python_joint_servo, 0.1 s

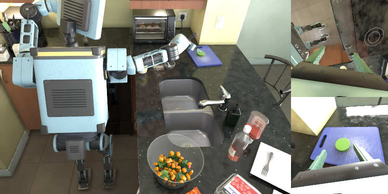R joints -35 107 43 60 -126 44 72, 538 -836 992, 40 -72 -57, -88 -48 -1, 85. L joints 159 5 -93 82 -49 96 140, 399 -42 1199, 0 -1 -100, 88 -47 0, 90. Torso joints 403. Camera -1005 -331 1865, 75 -6 -66, -5 -100 2
right.servo_j([-0.606, 1.871, 0.745, 1.042, -2.190, 0.771, 1.259])
right.gripper.move(0.085)
left.servo_j([2.767, 0.091, -1.625, 1.434, -0.853, 1.669, 2.451])
left.gripper.move(0.090)
torso.move(0.403)

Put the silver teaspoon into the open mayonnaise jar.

right.servo_j([-0.569, 1.897, 0.761, 1.163, -2.222, 1.038, 1.430])
